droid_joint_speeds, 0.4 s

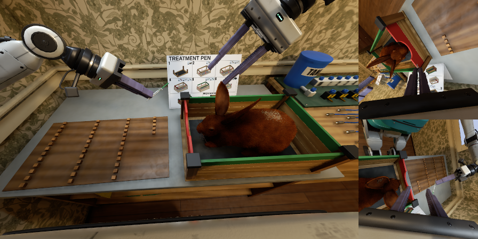R joints 114 50 -94 89 136 -82 62, 466 -138 1163, -5 62 -79, 36 75 56, 51. L joints 81 52 -70 104 106 -63 27, 506 91 1064, 20 -68 -71, 43 71 -56, 6. Torso joints 375. Base. Head -3 50. Camera 147 -4 1340, 64 -3 -76, -5 -100 0

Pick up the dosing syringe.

[-0.33, -0.28, -0.01, 0.24, 0.08, 0.96, 0.33, 0.60, -0.13, 0.08, 0.25, -0.05, 0.61, -0.18, -0.41, 1.00, -0.001, 0.000, 0.000, 0.000, 0.00, 0.00]
